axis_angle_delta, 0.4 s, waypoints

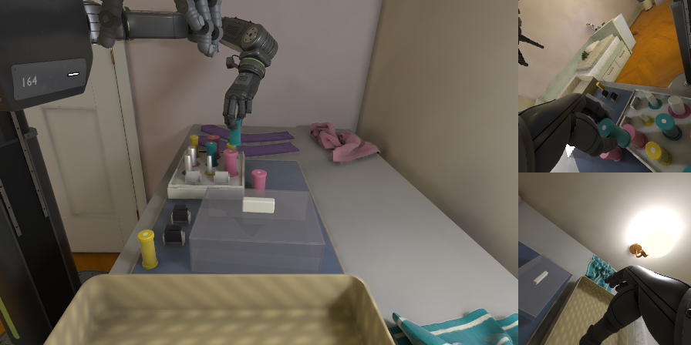R 502 -298 1135, 0 0 -100, 100 0 0, 81, tips 13 -10 103, 18 89 104, 3 90 105, -11 90 102, -24 88 86. L 496 86 949, 0 -3 -100, 26 97 -3, 19, tips 12 -23 105, 21 -54 105, 5 -53 105, -8 -34 50, -18 -33 45. Base. Camera 630 -569 1143, -10 90 -43, 99 13 5

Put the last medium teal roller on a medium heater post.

right position: 0.0 0.0 -0.1
left position: -10.1 -2.6 -0.9; rotation: -0.41 0.90 -0.16 0.6; gripper: 0.4; thumb: 0.1 -1.6 -0.4; index: -0.2 1.0 -0.3; middle: 0.0 0.7 -0.3; ring: 0.0 -0.1 -0.3; little: 0.0 -0.1 -0.2
base: 0.0 0.0 0.0
